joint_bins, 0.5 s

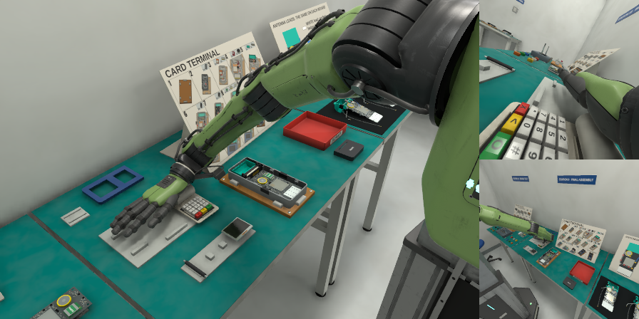R joints -36 53 42 64 56, 199 -561 803, 42 22 -88, 89 8 45, 28, tips 55 104 74, 26 140 102, 5 153 102, -18 144 97. Torso joints 772. Base. Camera 455 33 1443, -53 -63 -57, -76 65 0

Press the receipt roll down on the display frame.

126 129 130 125 129 75 128 128 128 128 128 128 128 128 128 128 128 128 126 128 128 128
